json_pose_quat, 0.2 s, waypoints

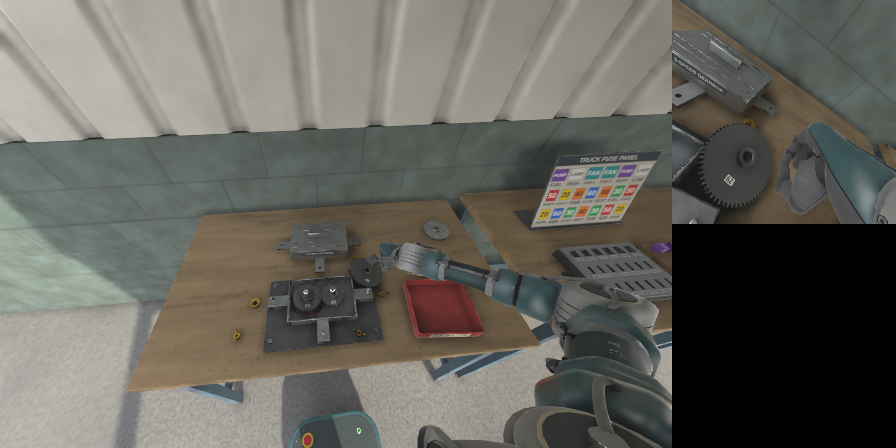R 542 -238 884, 2 8 -100, 100 -6 2, 0, tips 17 40 106, 19 51 107, 6 44 72, -10 41 64, -21 39 58. Base. Head -8 47. Camera 132 -16 1569, 67 -9 -73, -14 -99 0
{"arm": {"position": [0.542, -0.238, 0.884], "rotation": [0.021, -0.728, -0.684, -0.035], "gripper": 0.000, "thumb": [0.017, 0.040, 0.106], "index": [0.019, 0.051, 0.107], "middle": [0.006, 0.044, 0.072], "ring": [-0.010, 0.041, 0.064], "little": [-0.021, 0.039, 0.058]}, "base": [0.000, 0.000, 0.000], "head": [-0.141, 0.819]}

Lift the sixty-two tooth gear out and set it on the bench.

{"arm": {"position": [0.542, -0.237, 0.885], "rotation": [0.023, -0.728, -0.684, -0.036], "thumb": [0.018, 0.042, 0.105], "index": [0.020, 0.050, 0.106], "middle": [0.006, 0.044, 0.071], "ring": [-0.010, 0.041, 0.062], "little": [-0.021, 0.039, 0.057]}}
